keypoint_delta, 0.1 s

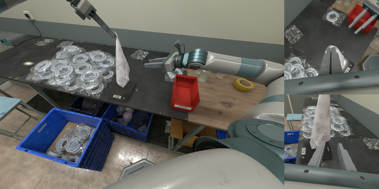R 40 344 529, -76 40 50, 55 0 84, 38. L -156 198 576, 53 81 27, 45 0 -89, 2. Camera 1506, 0 77 64, 100 0 0

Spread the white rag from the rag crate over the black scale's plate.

R500502500 L502499499496500506499501497
